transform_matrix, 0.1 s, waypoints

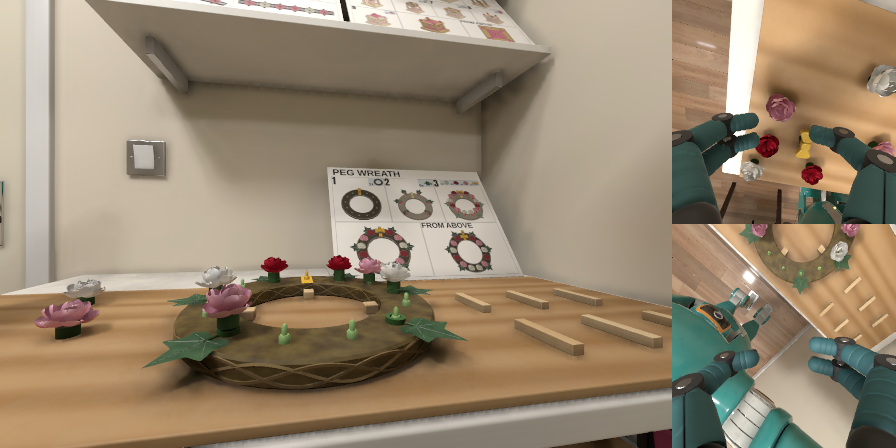R 299 -143 1169, -1 1 -100, 70 -71 -1, 49, tips 0 -33 130, 12 32 131, -12 32 131. L 515 391 935, 0 -1 -100, 18 -98 1, 49, tips 0 34 130, 12 -33 131, -12 -32 131. Base. Head -9 0. Camera 184 -14 980, 99 -16 0, -16 -99 0
right matrix: 0.710 0.705 -0.009 0.299 0.705 -0.710 0.006 -0.143 -0.002 -0.011 -1.000 1.169; gripper: 0.049; thumb: 0.000 -0.033 0.130; index: 0.012 0.032 0.131; middle: -0.012 0.032 0.131
left matrix: 0.983 0.184 0.001 0.515 0.184 -0.983 -0.009 0.391 -0.001 0.009 -1.000 0.935; gripper: 0.049; thumb: 0.000 0.034 0.130; index: 0.012 -0.033 0.131; middle: -0.012 -0.032 0.131
base: 0.000 0.000 0.000
head: -0.164 -0.001

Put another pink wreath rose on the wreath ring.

right matrix: 0.710 0.705 -0.010 0.301 0.705 -0.710 0.006 -0.143 -0.003 -0.011 -1.000 1.169; thumb: 0.000 -0.034 0.130; middle: -0.012 0.033 0.132
left matrix: 0.983 0.183 0.001 0.515 0.183 -0.983 -0.005 0.395 0.000 0.005 -1.000 0.927; middle: -0.012 -0.033 0.131
